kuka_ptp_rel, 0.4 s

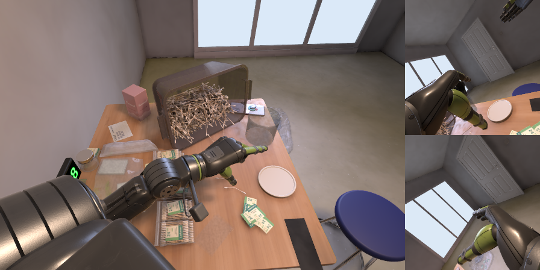R joints 21 17 3 132 31 -61 82, 512 -167 378, 57 82 -8, 82 -55 13, 96, tips 15 -12 123, 21 106 124, 4 106 125, -13 107 122, -28 104 102. L joints -20 30 2 141 29 -33 6, 407 180 169, 63 -31 -71, -68 22 -70, 72, tips 15 12 123, 15 -106 124, 6 -44 74, -10 -40 67, -21 -39 60. Torso joints 221. Camera 82 53 603, 54 46 -70, 65 -76 0

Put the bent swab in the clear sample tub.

R: PTP_REL {A1 -0.09, A2 0.00, A3 0.00, A4 -0.02, A5 0.00, A6 0.09, A7 -0.04}
L: PTP_REL {A1 -2.72, A2 0.86, A3 -0.12, A4 0.08, A5 -3.87, A6 -5.77, A7 3.43}
L: GRIP(71.7)
